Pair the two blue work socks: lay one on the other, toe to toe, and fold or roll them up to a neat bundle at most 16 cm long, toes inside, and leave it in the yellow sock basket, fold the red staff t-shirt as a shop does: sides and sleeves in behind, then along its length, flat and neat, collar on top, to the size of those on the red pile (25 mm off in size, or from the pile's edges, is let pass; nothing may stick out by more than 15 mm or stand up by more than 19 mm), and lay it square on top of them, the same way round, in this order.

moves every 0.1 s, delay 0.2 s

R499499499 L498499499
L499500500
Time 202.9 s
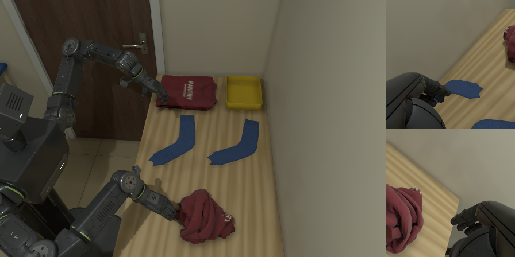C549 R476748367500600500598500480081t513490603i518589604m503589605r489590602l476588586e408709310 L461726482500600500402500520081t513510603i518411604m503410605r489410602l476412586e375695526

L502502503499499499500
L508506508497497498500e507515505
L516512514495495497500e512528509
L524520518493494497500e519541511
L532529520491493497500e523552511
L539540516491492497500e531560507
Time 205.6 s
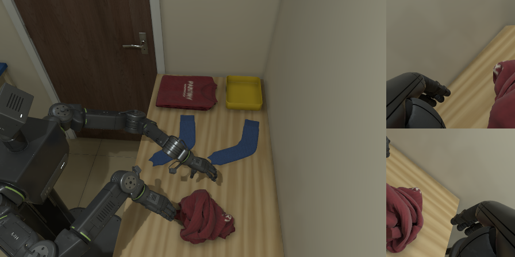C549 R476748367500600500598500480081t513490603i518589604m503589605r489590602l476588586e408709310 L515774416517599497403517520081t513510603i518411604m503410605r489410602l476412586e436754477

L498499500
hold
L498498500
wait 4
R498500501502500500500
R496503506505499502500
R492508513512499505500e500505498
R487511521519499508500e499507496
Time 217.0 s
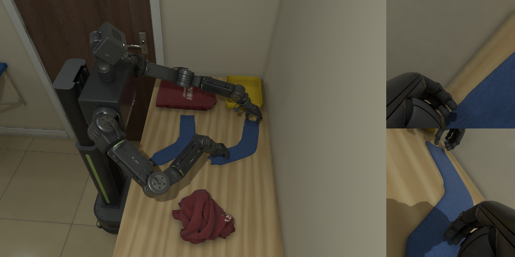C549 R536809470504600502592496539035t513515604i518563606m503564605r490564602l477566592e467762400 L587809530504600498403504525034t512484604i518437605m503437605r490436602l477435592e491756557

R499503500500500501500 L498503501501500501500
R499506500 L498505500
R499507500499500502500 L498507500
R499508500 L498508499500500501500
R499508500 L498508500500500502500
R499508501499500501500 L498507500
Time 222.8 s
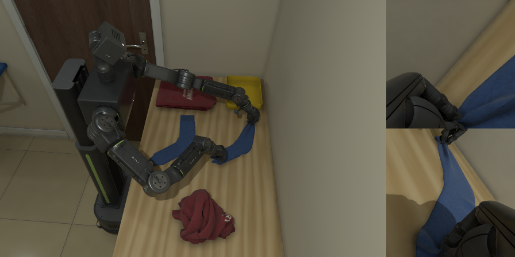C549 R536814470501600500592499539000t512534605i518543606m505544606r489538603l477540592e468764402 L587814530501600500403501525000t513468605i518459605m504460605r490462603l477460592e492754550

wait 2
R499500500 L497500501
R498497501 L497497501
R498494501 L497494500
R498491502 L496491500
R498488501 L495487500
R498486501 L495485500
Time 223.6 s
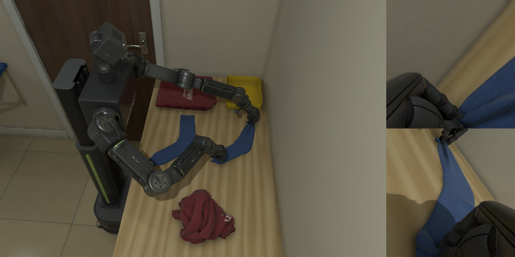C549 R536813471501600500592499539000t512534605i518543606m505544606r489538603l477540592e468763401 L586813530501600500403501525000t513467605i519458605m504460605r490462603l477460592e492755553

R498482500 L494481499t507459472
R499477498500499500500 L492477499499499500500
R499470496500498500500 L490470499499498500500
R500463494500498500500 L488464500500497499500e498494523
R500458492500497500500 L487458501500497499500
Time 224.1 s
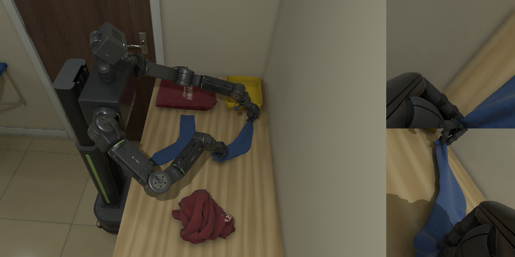C549 R536804470501600500592499540000t512534605i518543606m505544606r490538603l477540592e468760400 L584804529501600500403501524000t513467605i519458605m504460605r490462603l477460592e490756560

R500455491500496501500 L486455501500497499500
R500456490500496501500 L486455501499496500500
R499457490500496501500 L487456500499496499500
R500461491500497500500 L489461500
R499468493500497500500 L490467500500497500500
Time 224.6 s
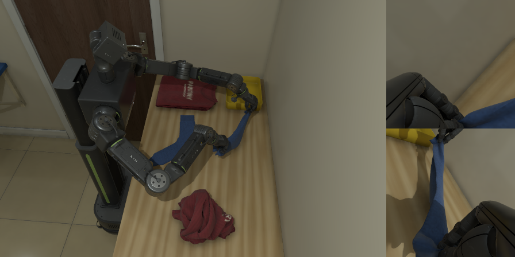C549 R536785466500600500589500545000t512534605i518543606m505544606r490538603l477540592e470752396 L579785529503600499402503518000t513467605i519458605m504460605r490462603l477460592e489753570

R499479496 L493479500500498500500
L496489500
hold
hold
hold
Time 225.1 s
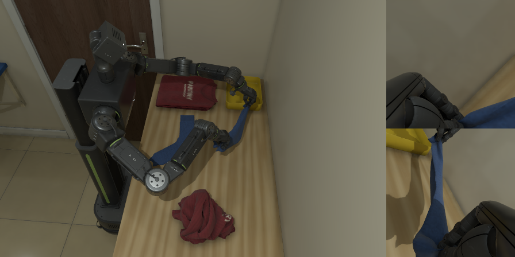C549 R536778465500600500588500547000t512534605i518543606m505544606r490538603l477540592e470748395 L577778529504600500401504516000t513467605i519458605m504460605r490462603l477460592e489750572

hold
hold
L499499500
hold
hold
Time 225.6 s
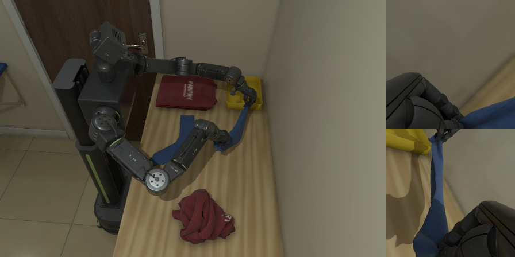C549 R536778465500600500588500547000t512534605i518543606m505544606r490538603l477540592e470748395 L577778529504600499401504516000t513467605i519458605m504460605r490462603l477460592e489750572

hold
B496500500
B485502500
B470503500
B457505499
B448506499
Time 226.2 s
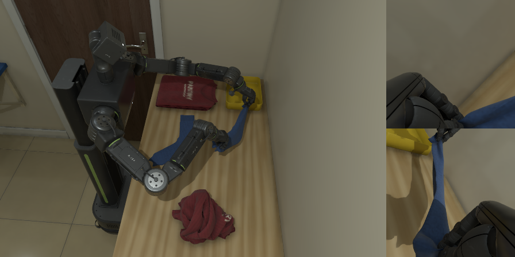C549 R531779466499600500588500547000t512534605i518543606m505544606r490538603l477540592e464748395 L572779530503600500401503516000t513467605i519458605m504460605r490462603l477460592e483750574

B445506500
B448505500
L503502499 B456505499
B468504499
B483502500
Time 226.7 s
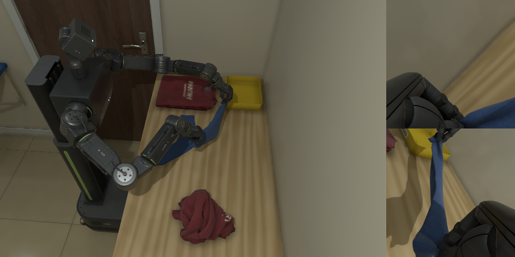C549 R502778470500600500588500547000t512534605i518543606m505544606r490538603l477540592e436748401 L543777535504600499401504516000t513467605i519458605m504460605r490462603l477460592e456750578

hold
hold
hold
hold
hold
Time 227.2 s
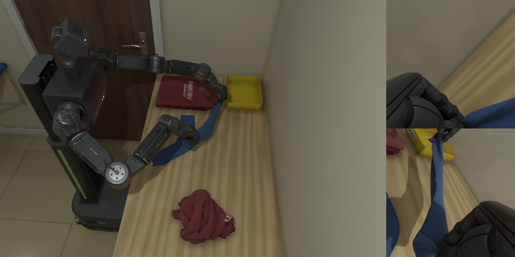C549 R499779471500600500589500547000t512534605i518543606m505544606r490538603l477540592e432748401 L541779535503600499401503516000t513467605i519458605m504460605r490462603l477460592e452750578

hold
hold
hold
hold
hold
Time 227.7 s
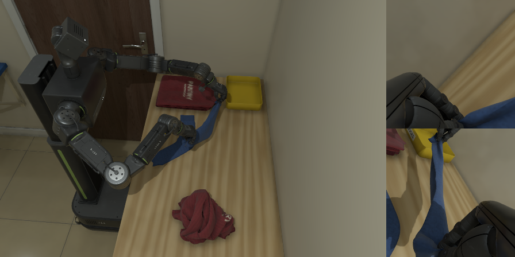C549 R499778471500600500589500547000t512534605i518543606m505544606r490538603l477540592e432748401 L540778536503600499401503516000t513467605i519458605m504460605r490462603l477460592e452750578

hold
hold
R495501495500498500500 L492501496500498500500
R491504490500496500500 L484503491500496500500
R487506485500494500500 L475505487500494501500
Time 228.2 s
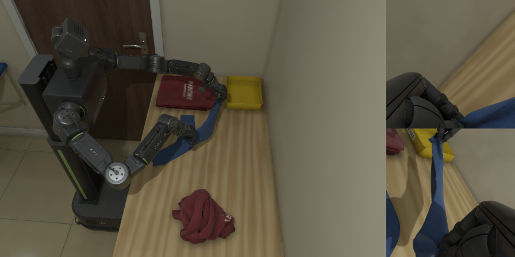C549 R498778471500600500588500547000t512534605i518543606m505544606r490538603l477540592e432748401 L539778535503600499401504515000t513467605i519458605m504460605r490462603l477460592e452750579

R484507481500493499500 L470506484500493501500e496503508
R483507480500492499500 L468507483500493502500e498494511
R483507480500492500500 L468507483500493502500e500489511
R485507482500493500500 L470507484500493502500e501488508
R487506485500494500500 L474507486500494502500e501490505
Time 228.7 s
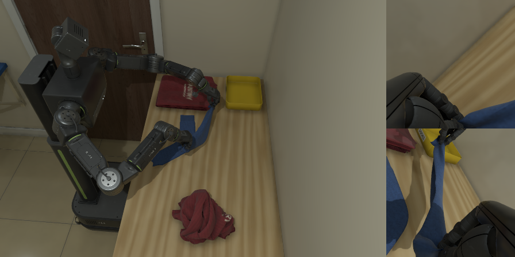C549 R492781463501600500582499557000t512534605i518543606m505544606r490538603l477540592e424748393 L527781528502600500400502505000t512467605i519458605m504460605r490462603l477460592e450751583

R491504490 L483504492500496501500e502492502
L491502496
hold
hold
R499499500
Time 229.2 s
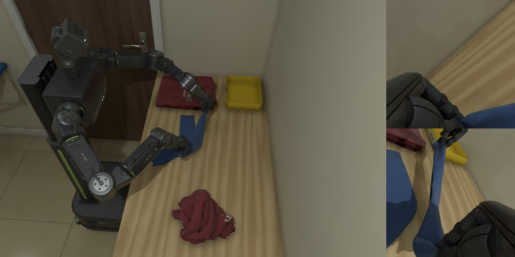C549 R489783459501600500580499560000t512534605i518543606m505544606r490538603l477540592e420748390 L521783525501600500400501500000t512467604i519458605m504460605r490462603l477460592e450748585

hold
hold
R497503501 L497503501
R495507502 L495507503e499498504
R492512504 L492512504e498496507
R491514505 L491513505e498493509
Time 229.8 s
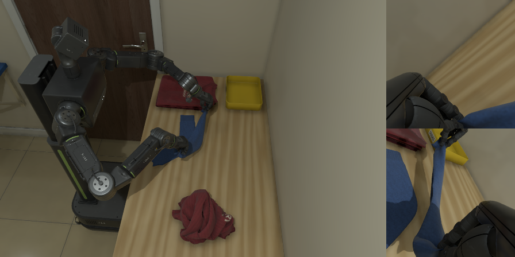C549 R488784459501600500580499560000t512534605i518543606m505544606r490538603l477540592e420748390 L521785525501600500400501500000t512467604i519458605m504460605r490462603l477460592e450748585

R489515505 L489515505e497493510
R488515506 L488515506e496498509
R486514507 L486514507e494502510
R483514508 L483514508e492504512
R480513510 L480513510
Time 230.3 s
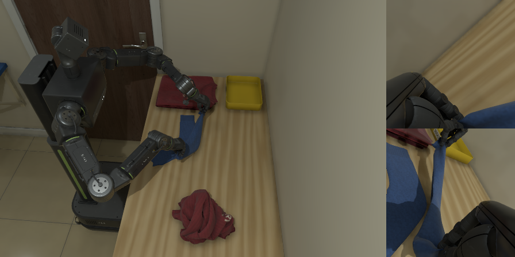C549 R484790461501600500580499560000t512534605i518543606m505544606r490538603l477540592e418751389 L517790527501600500400501500000t512467604i519458605m504460605r490462603l477460592e448747590

R478513511 L478513511
R476512512 L476512512
R475513512 L475512513
R473512513 L473512513500500501500
R472513514 L472513514
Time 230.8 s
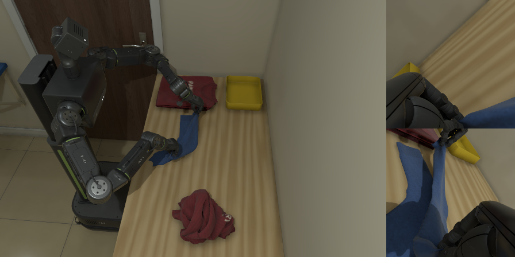C549 R475796466501600500580499560000t512534605i518543606m505544606r490538603l477540592e415754389 L508796532502600500400502500000t512467604i519458605m504460605r490462603l477460592e443749597

R470513515 L471513515
R471513514 L471513514
R475513512 L475513512
R481514510 L480514509
R488515506 L488515506
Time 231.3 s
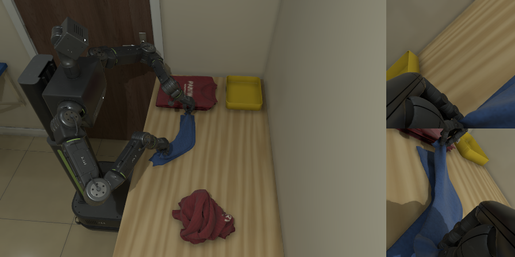C549 R464802471501600500580499560000t512534605i518543606m505544606r490538603l477540592e412759389 L496802537501600500400501500000t512467604i519458605m504460605r490462603l477460592e436751604

R495517502 L495516502
R499517500 L500517500
R501517499 L502518499
R501516499 L502516499e502505495
R502514498 L501514499e502504496
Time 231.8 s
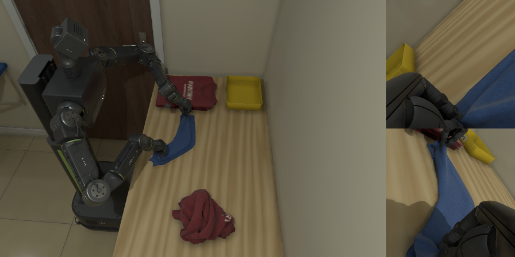C549 R461809473501600500580499560000t512534605i518543606m505544606r490538603l477540592e410763390 L494809539501600500400501500000t512467604i519458605m504460605r490462603l477460592e434754605

R500509499 L500509499e502502497
R500505499
hold
hold
hold
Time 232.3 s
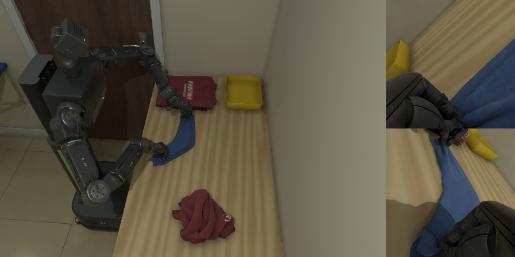C549 R462813472501600500580499560000t512534605i519543606m505544606r490538603l477540592e409764391 L494813538501600500400501500000t512467604i519458605m504460605r490462603l477460592e434755604

R499500499 L500500500
R499501498 L501501500
R498501497 L501502500
R498502497 L501502500
hold
R499501499
hold
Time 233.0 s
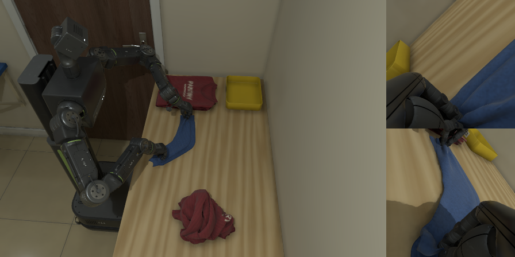C549 R462813471501600500580499560000t512535605i519543606m505544606r490538603l477540592e409764390 L495813538501600500400501500000t512467604i519458605m504460605r490462603l477460592e434755604

hold
Rt506538476i497479489m499490494r500502500l499502500 Lt506464477i496522487m501509494r500497500l499498500
Rt503518491i499497498m499502498r500508500l498511501 Lt503483491i499504497m500496498r499490501l498491501
Rt501490499i499514500m500516500r499520501l499521501 Lt501509499i500485500m500482500r499480501l499479501
Rt501479500i499519499m500518500r499520500l500522500 Lt500520500i499480500m500478501r500475501l501478500
Rt502475500i499520498m501518500r501514500l501514499 Lt500524501i499478499m501482500r500483499
Rt500483500i499517498m501512499r501509499l501506499 Li498482499m500489500r501491499l502493499
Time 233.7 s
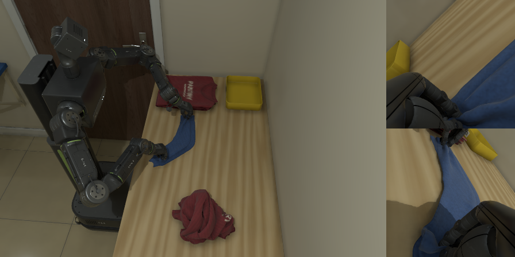C549 R462813471501600500580499560013t512529604i518553606m503556605r489555603l475558593e408764390 L495813538501600500400501500013t513472603i519447605m503446605r489444604l475442593e434755604

Rt500494500i500512499m502508500r501506499l501504499 Lt500506500i499491499m500496500l501496499
Rt500500501i500505500 Lt500500501i500501500
Ri500497501
Rt501511499i500494501m499500500r500499500l501499500 Lt500498500i500504501
Rt502524494i500488499m499495499
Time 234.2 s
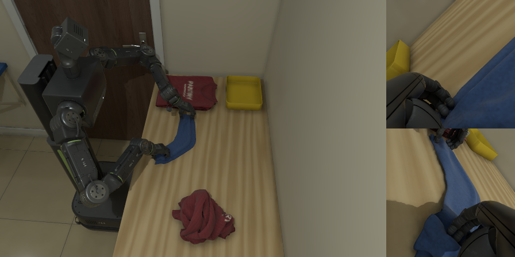C549 R462813471501600500580499560043t513513605i517570604m504568605r490564602l476566592e408764390 L495813538501600500400501500040t513487604i517433605m503436605r490436603l477434592e434755604

Rt503533488i500484498m499491499l500498500
Rt502522492m500491499r500497500l500497500 Li500501500
Rt500505499i500495500r500495500l500495500
Rt499493505r500493500l500494500
Rt498491505i500501501m500499501l500495500
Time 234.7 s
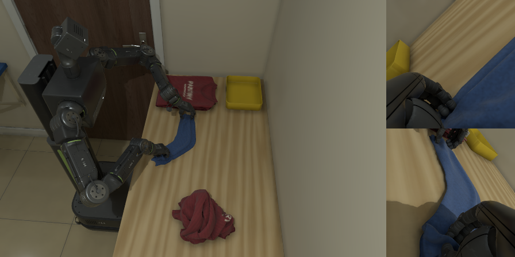C549 R462813471501600500580499560002t515543597i517554604m503559604r490562602l477563592e408764390 L495813538501600500400501500037t513486604i517436605m503436605r490436603l477433591e434755604

Rt499492504m500499501r500496500l500496500
Rr500497500l500497500
Rt500496501i500501500l500497500
Rt499497501r500498500
Rt499497501i500502500
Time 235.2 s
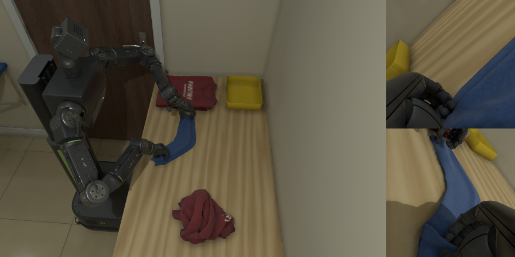C549 R462813471501600500580499560011t513533602i517555605m504558605r490554602l477556592e408764390 L495813538501600500400501500037t513485604i517436605m503436605r490436603l477433591e434755604

hold
Rt500498501
Rt500498501
R499499500i500501501 L499499500
R499495500t500494501i500504501m500503501r499504501l500504500 L499494500
R498490499t500486501i500509501m500508501r499512501l500510500 L499489501
R497486499t500482500i500512500m500512500r500514500l500514500 L499483501
R496484498t500485500r500511500l501511500 L500479502
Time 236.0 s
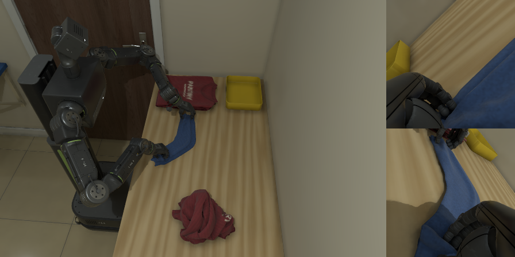C549 R462812471501600500580499560024t513524605i517561606m504560605r489557603l477559592e409763390 L495812538501600500400501500037t513485604i517436605m503436605r490436603l477433591e434754604

R495484497m500505500r500507499 L503474507
R494486495l500504500 L508470512500501500500
R491488494 L515467520500502500500
R489489492e494487490 L521464528500503500500
R488489490e492486489 L525462533500504500500
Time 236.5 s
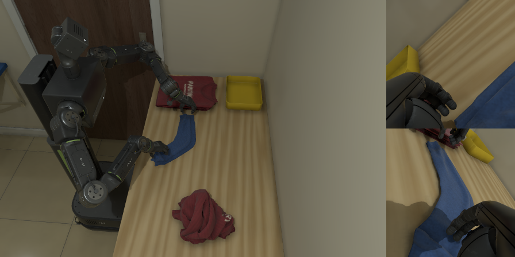C549 R460806470501600500580499560048t513509605i517570605m503570605r489570602l477572592e408760388 L498801542501600500400501501037t513485604i517436605m503436605r490436603l477433591e434749607

R488490490 L527462535500504500500
R489492491 L525465533500503500500
R490493492 L521471528500503500500
L514481518
L507490509
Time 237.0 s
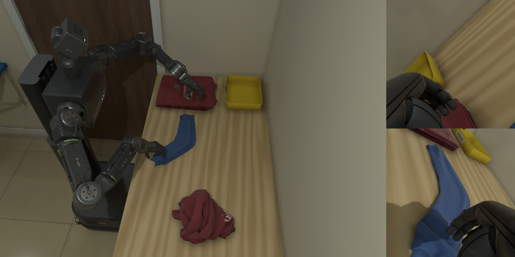C549 R455802466501600500580499560049t513509605i517570605m503570605r489570602l477572592e404755383 L508787556500600500400500506037t513485604i517436605m503436605r490436603l477433591e431741612

R498499499
hold
hold
hold
R505504503
R510508507
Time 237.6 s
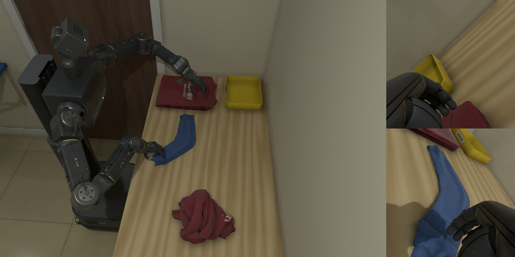C549 R455802465501600500580499560049t513509605i517570605m503570605r489570602l477572592e403754383 L510784558500600500400500507037t513485604i517436605m503436605r490436603l477433591e431740612

R516512510501500499500
R518514511
R516515511
R513515509
R507514505
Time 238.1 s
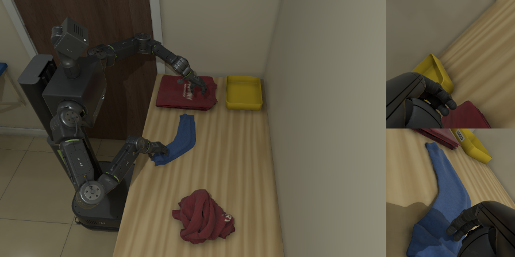C549 R461807469501600501580498560049t513509605i517570605m503570605r489570602l477572592e408759387 L510784558500600500400500507037t513485604i517436605m503436605r490436603l477433591e431740612

R503513502500500499500
R500511501
R499510500
R499509500
R499508500
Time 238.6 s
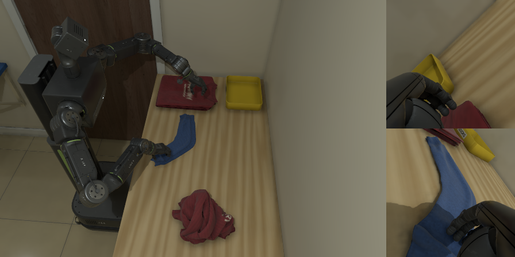C549 R463812470502600501580498560049t513509605i517570605m503570605r489570602l477572592e408762389 L510784558500600500400500507037t513485604i517436605m503436605r490436603l477433591e431740612

hold
hold
hold
R501502500500500500500t500503500i501497500m500497500r500497500l500498500
R502502501t500505500i500495500m500495500r500495500l500496500
R504501503t500505500
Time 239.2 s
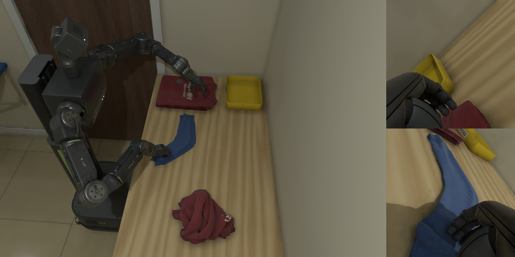C549 R463814471502600501580497560048t513509605i517569605m503569605r489569602l477571592e408763389 L510784558500600500400500507037t513485604i517436605m503436605r490436603l477433591e431740612

R504501504t500505500i500495500m500495500r500495500l500497500
R505501504t500505500i500495500m500496500r500495500l500497500
R505501504i500496501m500496501r500495500l500497500
R505501504t500505500i500496501m500496501r500495500l500497500
R504501503t500505500i500496500m500496501r500495500l500496500 L499499500
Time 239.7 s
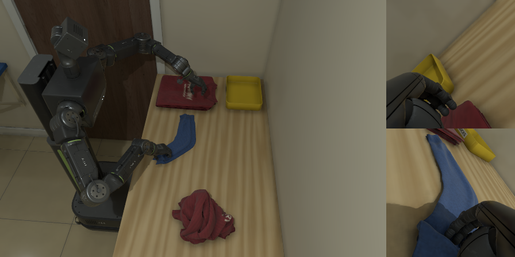C549 R465814472502600502580497560034t513515605i517561605m503562604r489562602l477566592e410764391 L510784558500600500400500507037t513485604i517436605m503436605r490436603l477433591e431740612

R503502502t500505500i500494500m500496501r500495500
Rt500505500i500495500m500496501r500495500l500496500
Rt500506499i500496500m500496500r500495500l500496500
Rt500506500i500495500m500495500r500495500l500496500
Rt500505500i500495500m500495500r500495500l500495500
